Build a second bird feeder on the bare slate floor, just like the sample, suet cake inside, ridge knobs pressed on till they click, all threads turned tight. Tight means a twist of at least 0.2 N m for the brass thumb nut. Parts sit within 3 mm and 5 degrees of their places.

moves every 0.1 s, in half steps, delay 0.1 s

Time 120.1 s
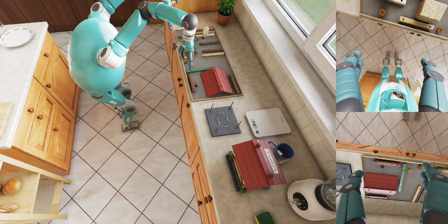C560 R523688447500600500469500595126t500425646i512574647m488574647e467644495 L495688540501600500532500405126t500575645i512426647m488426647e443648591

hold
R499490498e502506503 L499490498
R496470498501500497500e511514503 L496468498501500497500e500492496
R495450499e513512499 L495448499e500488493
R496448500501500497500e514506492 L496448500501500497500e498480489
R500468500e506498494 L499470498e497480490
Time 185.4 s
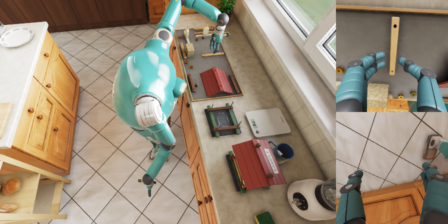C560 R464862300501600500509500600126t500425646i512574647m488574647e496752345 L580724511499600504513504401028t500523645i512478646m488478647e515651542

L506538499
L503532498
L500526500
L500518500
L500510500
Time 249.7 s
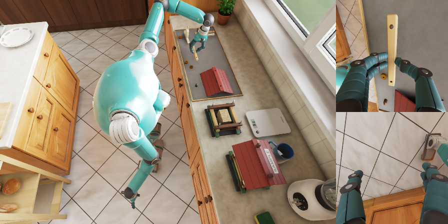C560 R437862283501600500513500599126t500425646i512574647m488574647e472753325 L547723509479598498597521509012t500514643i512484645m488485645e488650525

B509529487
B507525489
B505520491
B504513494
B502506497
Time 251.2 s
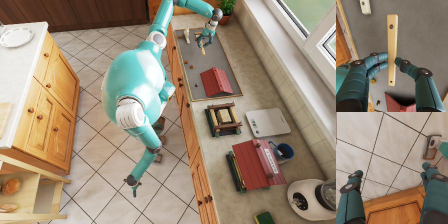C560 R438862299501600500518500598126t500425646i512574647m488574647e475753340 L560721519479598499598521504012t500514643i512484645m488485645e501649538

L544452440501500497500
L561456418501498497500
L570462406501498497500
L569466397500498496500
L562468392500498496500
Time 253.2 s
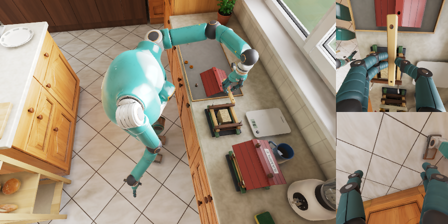C560 R438862299500600500518500598126t500425646i512574647m488574647e475752340 L582699397493600500599507512012t500514643i512484645m488485645e558655469

L521512397500498496500
L516510421
L512508445498500497500
L509504472
hold
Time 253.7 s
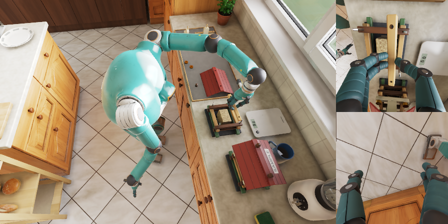C560 R438862299500600500518500598126t500425646i512574647m488574647e475752340 L586702375495600500599505513012t500514643i512484645m488485645e555655442

hold
hold
L517502502499502505500
L533506501498502513500
L535508500499504514500
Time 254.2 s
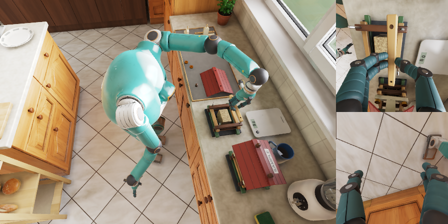C560 R438862299501600500518500598126t500425646i512574647m488574647e475752340 L589702375492600499599508512012t500514643i512484645m488485645e555656439

L526506501500504512500
L514504501
L504504500t500482491m500518492
L500506500
L500510500
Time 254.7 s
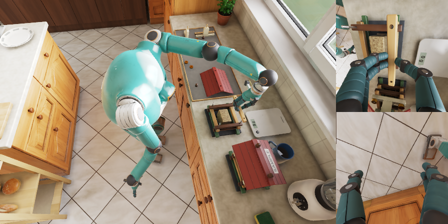C560 R438862299501600500518500598126t500425646i512574647m488574647e475753340 L593703375485599499598515510012t500514643i512484645m488485645e551657429

L501512502
L500510500
L500506500
hold
hold
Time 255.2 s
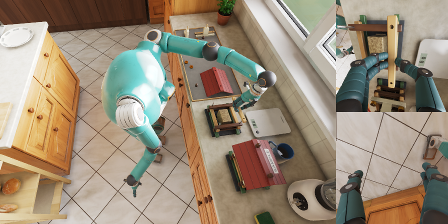C560 R438862299501600500518500598126t500425646i512574647m488574647e475752340 L593705375485599499598515510012t500514643i512484645m488485645e551658430

hold
L490488499
L477476497
L468478498501500502500
L465488500
L477496500
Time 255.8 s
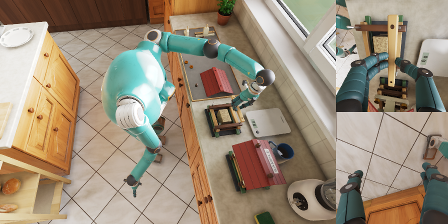C560 R439862299501600500518500598126t500425646i512574647m488574647e475752340 L589702375485599499598515510012t500514643i512484645m488485645e553657434

hold
L500500500
hold
L503500501
L518504499499500503500
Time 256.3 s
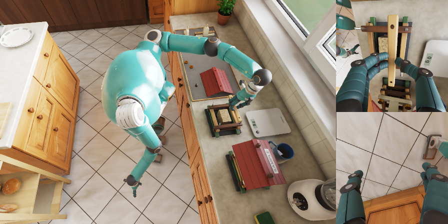C560 R438862299501600500518500598126t500425646i512574647m488574647e475753340 L586702375485599499598515511012t500514643i512484645m488485645e554657436

L532506500500500504500
L534508499500500504500
L525506499502500503500
L513504502
L503504501
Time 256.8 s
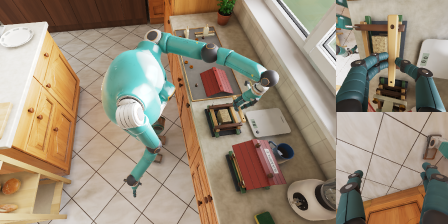C560 R438862299500600500518500598126t500425646i512574647m488574647e475753340 L593703375481598499598519511012t500514643i512484645m488485645e548657423

L503506501
L503508501
L500510500
L500510500
L500508500
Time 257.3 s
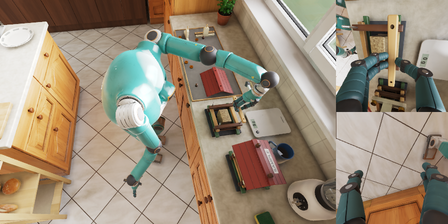C560 R438862299501600500518500598126t500425646i512574647m488574647e475753340 L593705375481598500598519511012t500514643i512484645m488485645e548658423

hold
hold
hold
hold
L500522500
L498542501
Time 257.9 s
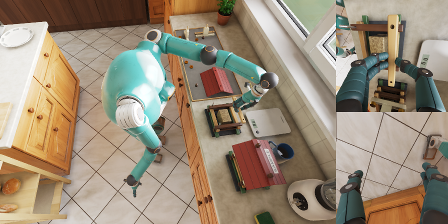C560 R438862299501600500518500598126t500425646i512574647m488574647e475753340 L593706375481598500598519511012t500514643i512484645m488485645e548659423

L498546501
L500536500
L500522500
hold
hold
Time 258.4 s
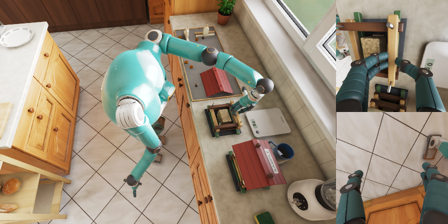C560 R438862299501600500518500598126t500425646i512574647m488574647e475753340 L593715375481598500598519511012t500514643i512484645m488485645e551664427

hold
Lt500490496i500507497m500509497
Lt500501500i500501500m500501500
Lt500502500i500499500m500499500
Lt500502500i500498500m500497500
Lt500502500i500497500m500497500
hold
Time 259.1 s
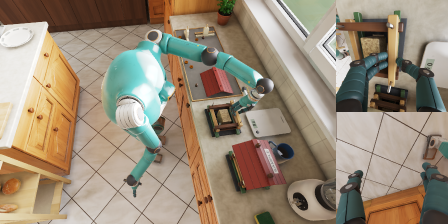C560 R438862299501600500518500598126t500425646i512574647m488574647e475753340 L593715375481598500598519511018t500517644i512482645m488482645e551664427

Lt500502500
Lt500503501i500498501m500498501
L499486503t500504501i500498501m500497501
L499462505500502500500t500504501i500498501
L498448524500506500500
L497454555499510498500i500499500m500498500
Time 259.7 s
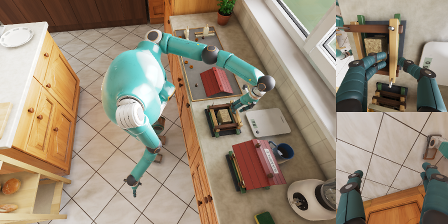C560 R439862299501600500518500598126t500425646i512574647m488574647e475753340 L593710376481598500598519510026t500522645i512479646m488479646e551662428

L496464584499516498500i500499500
L493472606500522500500
L491478619500526500500e516480630
L490484626499528498500e503476632
L489484627499530498500e492480625
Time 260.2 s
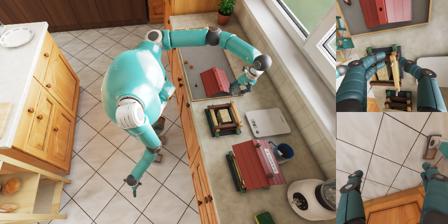C560 R438862299501600500518500598126t500425646i512574647m488574647e475753340 L592702402484599503598516491028t500523645i512478646m488477646e558657457

L490486626499530498500e480474616
L491490628500528500500e471476609
L491490628500528500500
L490496626499528498500
L491498628499528498500
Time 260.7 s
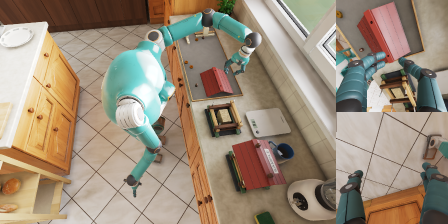C560 R438862299501600500518500598126t500425646i512574647m488574647e475753340 L590699437487599506593514465028t500523645i512478646m488477646e553651489

L491498628499530498500
L491500628499530498500
L491500628499528498500
L491502628499528498500
L490504626499528498500
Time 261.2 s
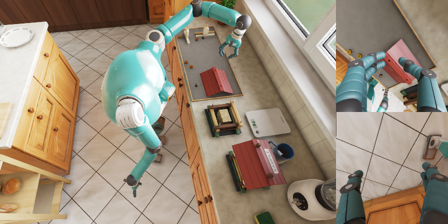C560 R438862299501600500518500598126t500425646i512574647m488574647e475753340 L588699472491599507580511441028t500523645i512478646m488477646e539651514

L491506628499530498500e436492553
L491508628499530498500
L491508628499528498500
L491510628499528498500
L493510627499530498500
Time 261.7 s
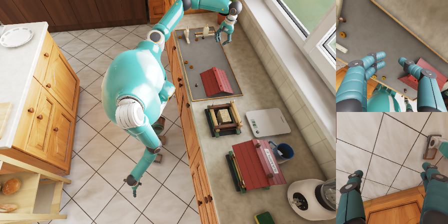C560 R438862299501600500518500598126t500425646i512574647m488574647e475752340 L586701507494600508562509422028t500523645i512478646m488477646e522651529

L491514628499530498500
L490518626497528499500
L490518626497528499500
L493520627499530498500
L493524627499530498500
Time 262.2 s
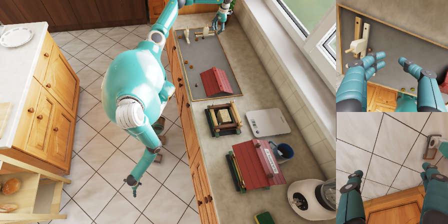C560 R438862299501600500518500598126t500425646i512574647m488574647e475752340 L584705542497600506539506408028t500523645i512478646m488477646e512651535

L492528625499530498500
L492532618499528498500
L495548598499524498500
L497562571500518500500
L499562538502510499500
